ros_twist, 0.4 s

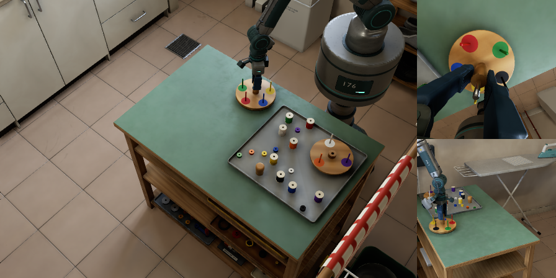R 261 -410 900, -1 1 -100, -95 -30 0, 26. Base. Camera 1568 -211 2331, -55 -18 -81, -26 96 -4

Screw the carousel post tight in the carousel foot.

twist: {linear: {x: 0.000, y: 0.005, z: -0.002}, angular: {x: 0.00, y: 0.01, z: -0.32}}
gripper: {position: 0.018}
cmd_vel: {linear: {x: 0.000, y: 0.000}, angular: {z: 0.000}}
